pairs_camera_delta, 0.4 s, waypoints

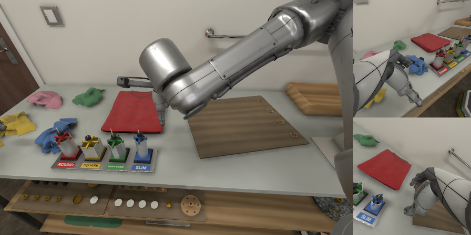R -45 -17 522, -6 74 67, 4 -67 74, 68, tips 12 9 134, 26 93 136, 7 93 135, -11 43 71. L -623 70 521, 48 76 45, -30 62 -73, 104, tips 9 10 133, 25 -112 135, 7 -113 135, -11 -113 131. Base. Head -15 40. Camera 536, 0 -77 -64

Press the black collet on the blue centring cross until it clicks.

R: position x=+46 y=-29 z=+5 rotation rx=+0.0 ry=+0.2 rz=-0.1 grip=+1 thumb thumb_x=+0 thumb_y=+0 thumb_z=+0 index index_x=+0 index_y=+0 index_z=+0 middle middle_x=+0 middle_y=+0 middle_z=+0 ring ring_x=+0 ring_y=+0 ring_z=+0 | L: position x=+0 y=+0 z=+0 rotation rx=+0.0 ry=+0.0 rz=+0.0 | base forward=+0 left=+0 turn_left=+0.0
